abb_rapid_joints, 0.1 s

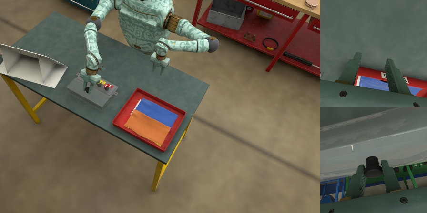R joints 108 -6 -98 35 101 -81 70, 743 -15 975, 51 -2 -86, 3 100 0, 29. L joints 137 70 -115 136 127 -100 94, 398 281 978, 15 -1 -99, 0 100 -1, 44. Torso joints 245. Base. Camera 1377 665 2271, -49 -16 -85, -45 89 9
T_ROB_R: MoveAbsJ [107.7,-6.4,-97.6,34.7,101.4,-80.7,69.9], vmax, fine, tool0;
T_ROB_R: g_MoveTo 29.0;
T_ROB_L: MoveAbsJ [136.8,70.2,-114.7,135.7,127.3,-100.4,94.2], vmax, fine, tool0;
T_ROB_L: g_MoveTo 44.2;
Set_torso [244.8];
Set_base [0.0,0.0,0.0];

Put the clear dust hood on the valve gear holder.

T_ROB_R: MoveAbsJ [110.1,-4.9,-96.4,37.9,102.6,-83.8,72.1], vmax, fine, tool0;
T_ROB_R: g_MoveTo 23.1;
Set_base [0.1,-0.1,0.0];
